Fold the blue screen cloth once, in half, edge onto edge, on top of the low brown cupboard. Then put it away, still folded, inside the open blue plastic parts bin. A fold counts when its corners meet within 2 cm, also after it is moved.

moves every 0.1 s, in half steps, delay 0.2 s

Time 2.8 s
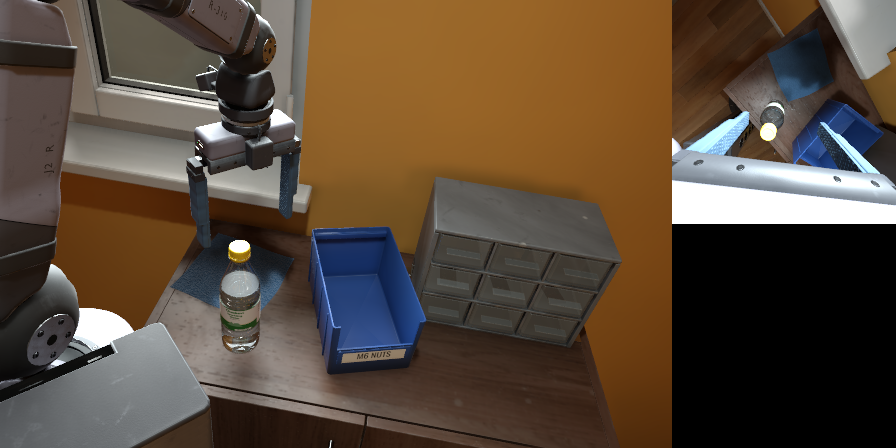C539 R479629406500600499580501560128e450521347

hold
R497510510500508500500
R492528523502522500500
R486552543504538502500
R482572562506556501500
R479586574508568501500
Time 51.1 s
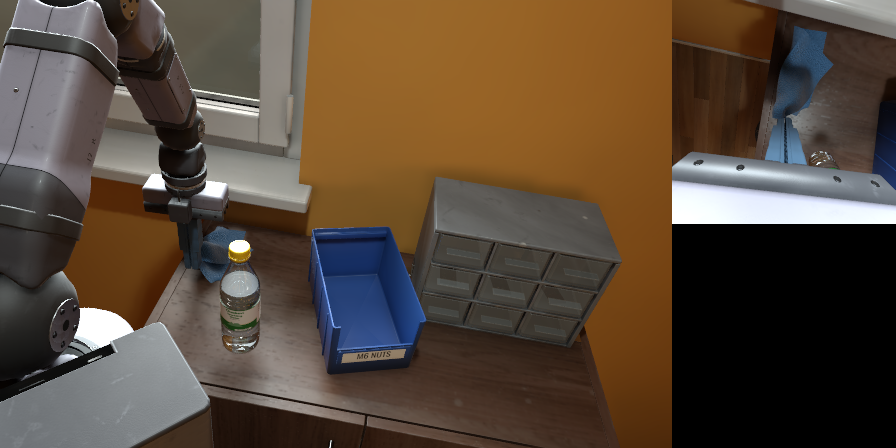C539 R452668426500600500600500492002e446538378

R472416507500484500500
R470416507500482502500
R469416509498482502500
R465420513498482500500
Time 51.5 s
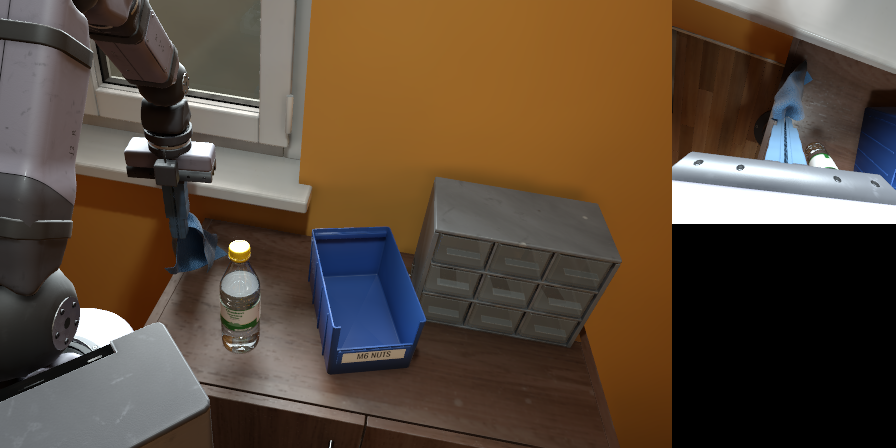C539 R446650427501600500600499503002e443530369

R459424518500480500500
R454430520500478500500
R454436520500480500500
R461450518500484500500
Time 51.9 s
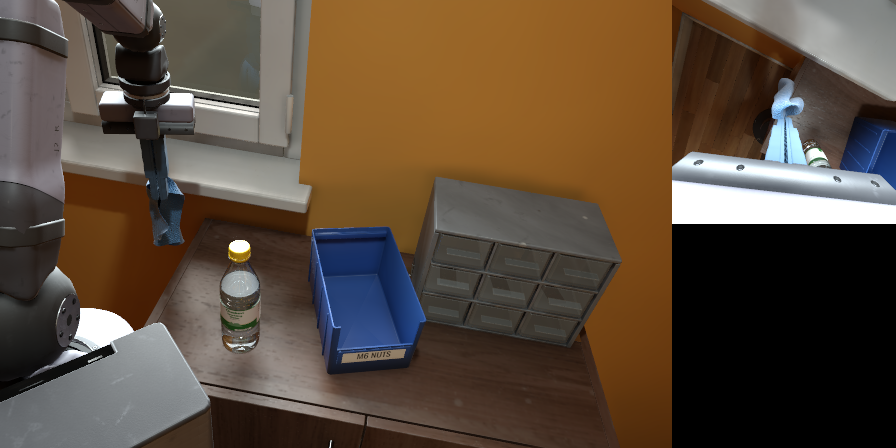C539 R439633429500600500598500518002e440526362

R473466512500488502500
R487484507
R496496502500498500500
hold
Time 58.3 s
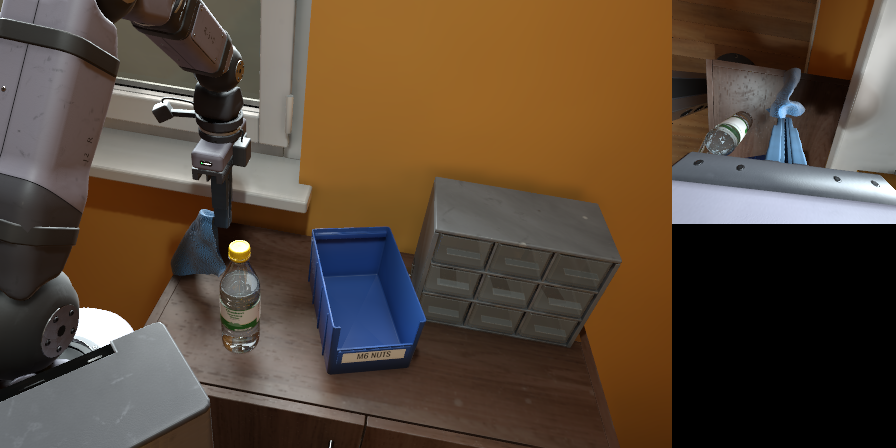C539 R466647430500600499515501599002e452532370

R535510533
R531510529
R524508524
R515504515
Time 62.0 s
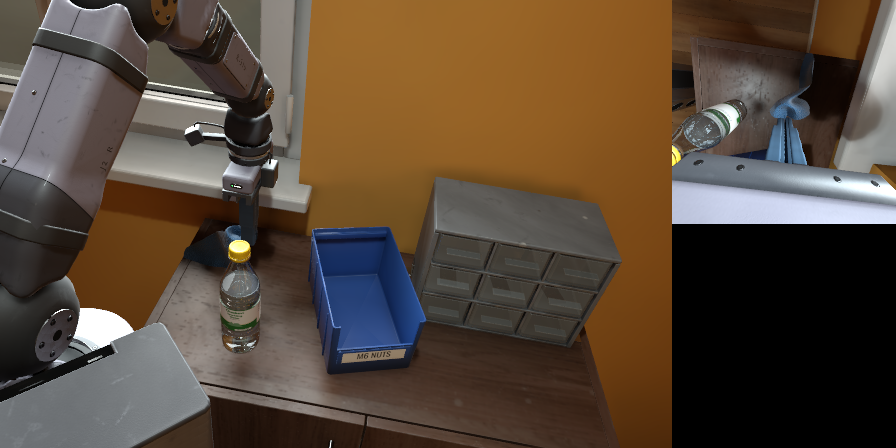C539 R476655429500600500516500599002e457536373

R418458524498512502500
R411466520498512502500
R409480518500512502500
R409494514500512502500
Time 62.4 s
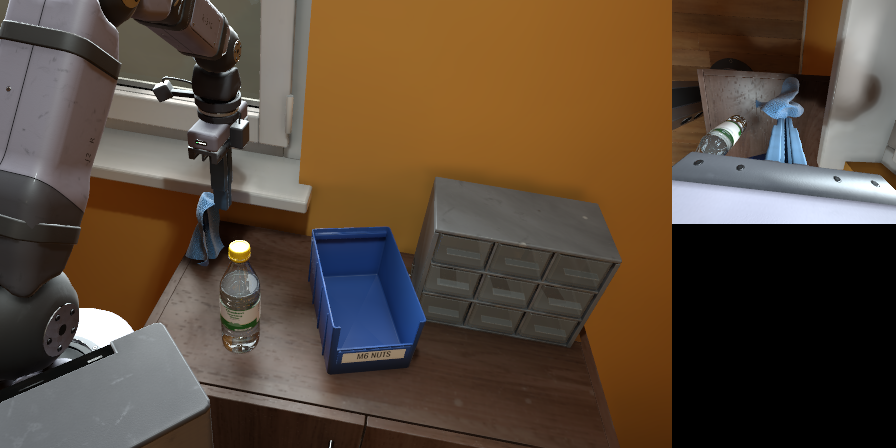C539 R462641437500600500525500597002e449533372

R409508512500510502500
R413520510500510500500
R421534509500510500500
R431544510500508502500
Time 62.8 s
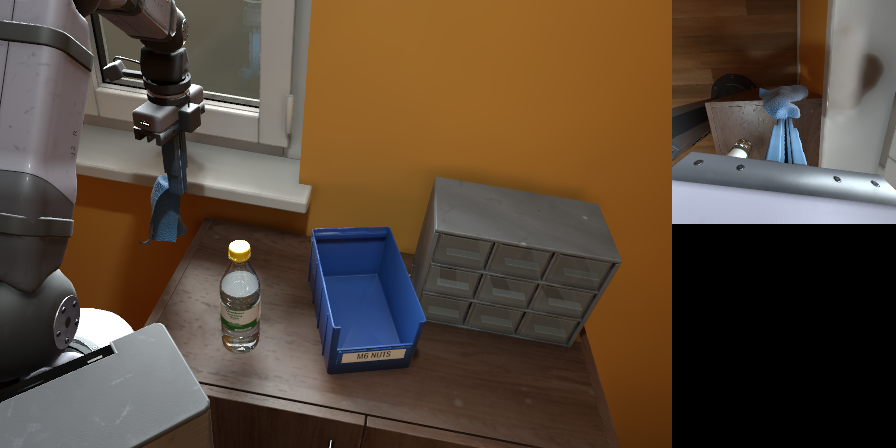C539 R442639440500600500533500594002e441533373

R455560514500506502500
R479572516
R495578514
R501576512
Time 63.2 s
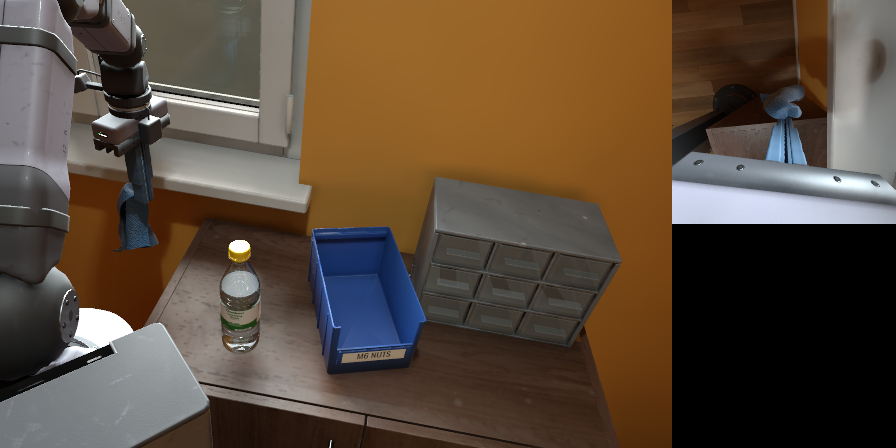C539 R428647441500600499538501592002e435538378

R509568511
R513560509
R519552508
R523546506
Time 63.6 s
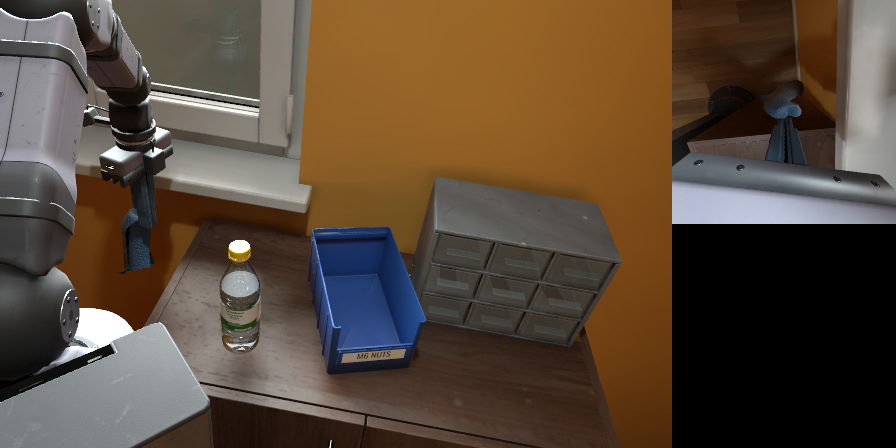C539 R427665445500600499539501592002e434547386

R522540504
R518534504
R510518503
hold
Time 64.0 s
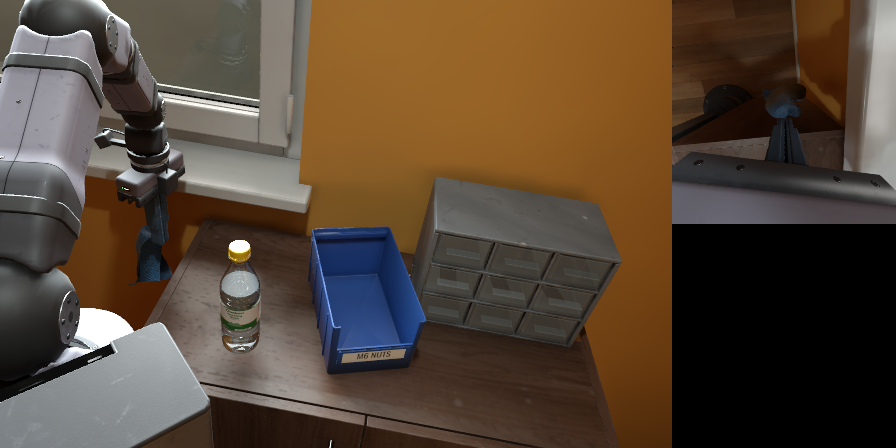C539 R432676446500600499539501592002e436554391

R500500500
hold
hold
hold
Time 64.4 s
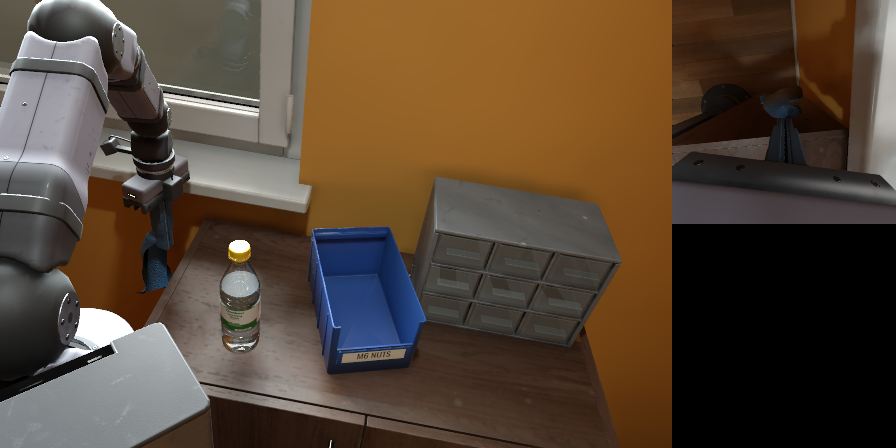C539 R433678446500600499539501592002e437555392

hold
hold
hold
hold
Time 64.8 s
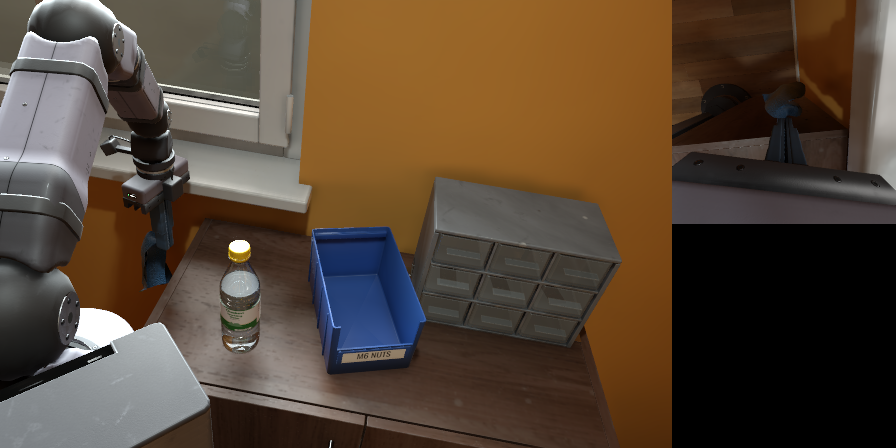C539 R433679446500600499539501592002e437555392

hold
hold
hold
hold
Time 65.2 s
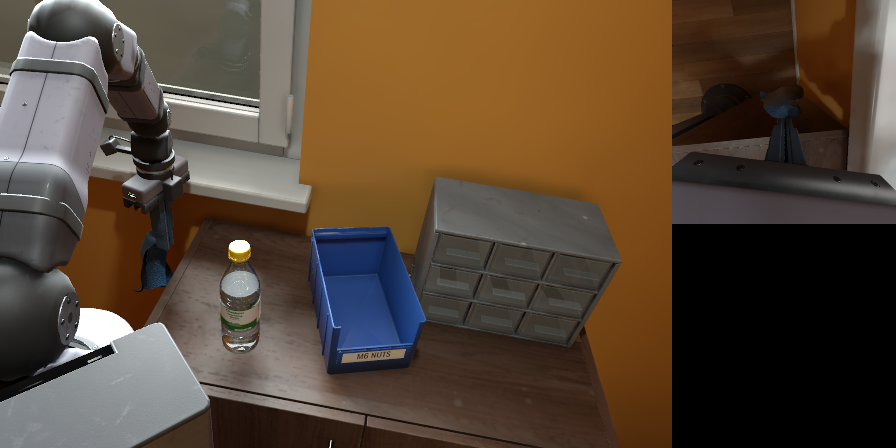C539 R433679446500600499539501592002e437555392

hold
hold
hold
hold
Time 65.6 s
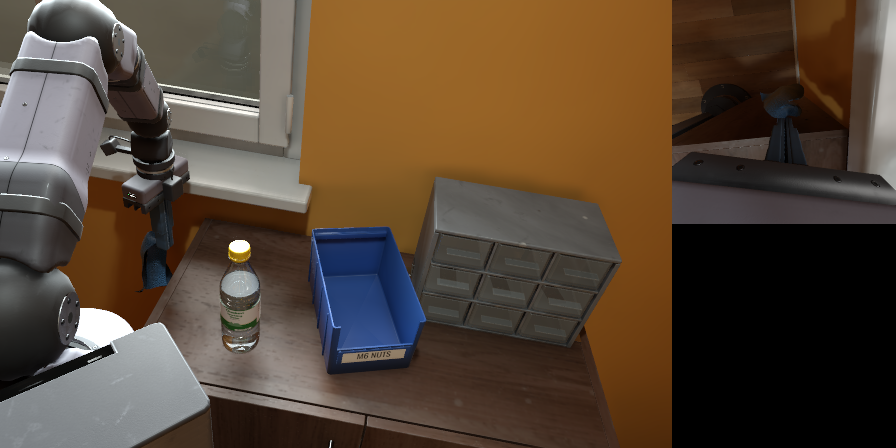C539 R433679446500600499539501592002e437555392

hold
hold
hold
R498480496500502500500
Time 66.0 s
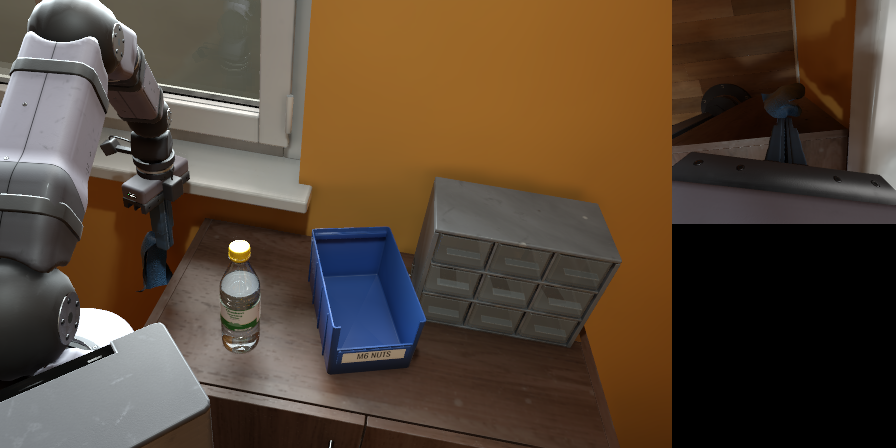C539 R433679446500600499539501592002e437555392

R495458492500504500500
R495436486500506500500
R494424482500506500500
R495418484500506500500
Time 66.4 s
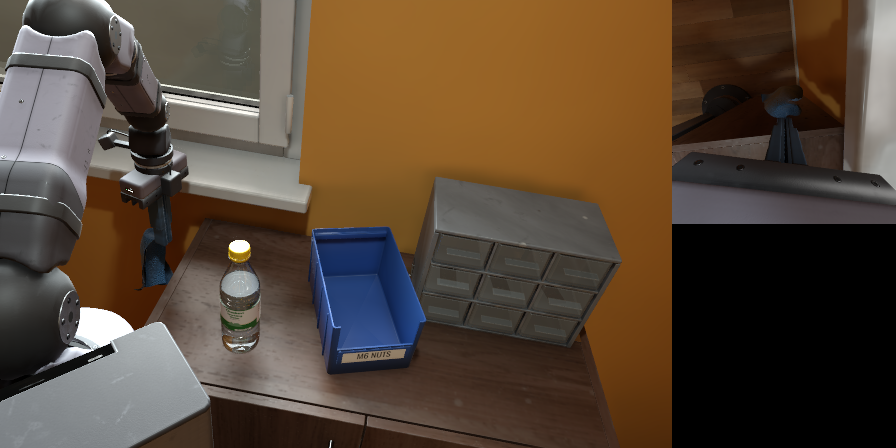C539 R432674446500600500540500592002e437552390

R496418482498508500500
R502422476498510500500
R507424467498512500500
R513426461500512500500
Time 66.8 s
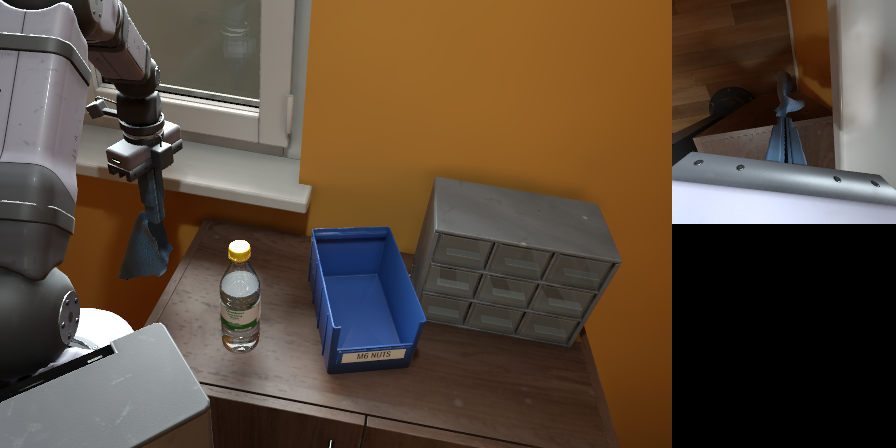C539 R432659443500600500544500590002e437541381

R520434458500514500500
R536456457498514500500
R550480457498512500500
R561504460498512500500
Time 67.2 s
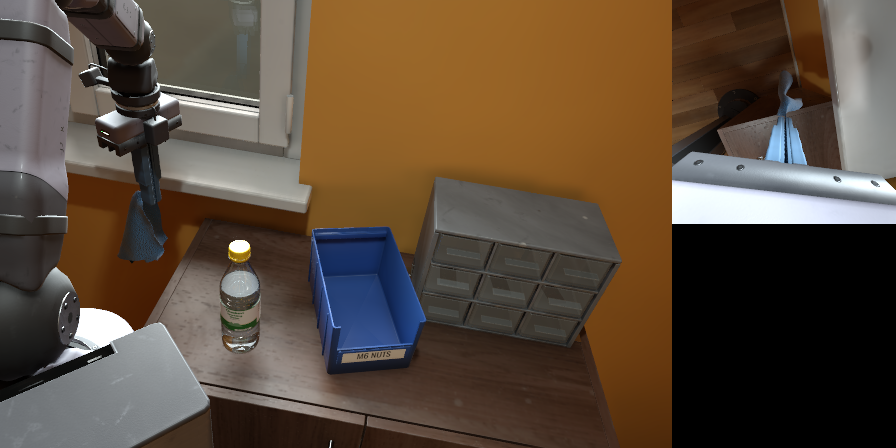C539 R434641434500600501553499585002e438530369

R561518466498512498500
R552530479500508498500
R543538490
R540536500
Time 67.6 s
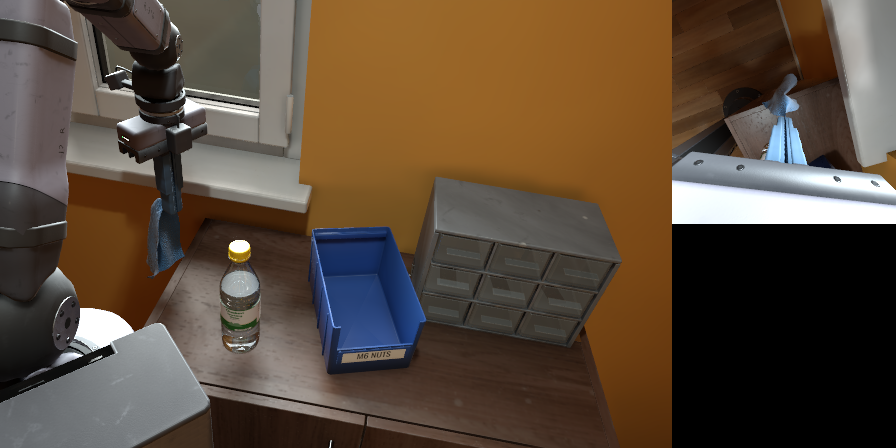C539 R447640426500600500561501579002e443527363

R543526508
R547518510
R549514510
R547512510
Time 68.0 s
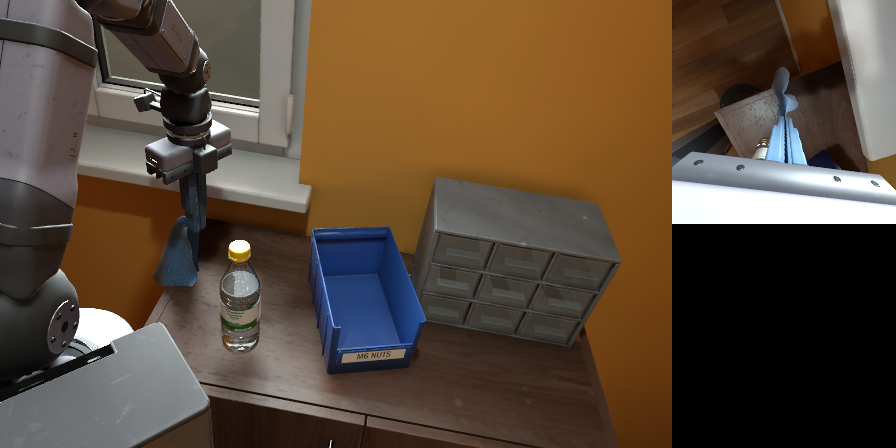C539 R456647425500600500562500579002e447529367

R547512510
R543510510
R535508507
R518504502
